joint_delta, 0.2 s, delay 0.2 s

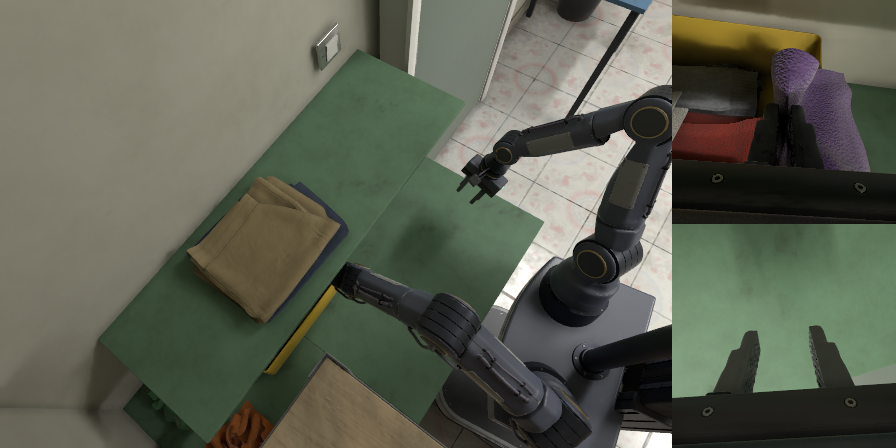R joints 30 16 11 119 -9 30 -89, 409 -299 903, 25 21 -95, 93 -31 17, 40. L joints -22 60 -21 79 24 -14 -23, 748 90 923, 86 -8 -50, -9 -100 0, 9. Torso joints 501. Base. Camera 374 346 2070, 26 -31 -91, -88 -47 -10

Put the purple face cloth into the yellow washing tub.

L535505497472488573494496 B500500500
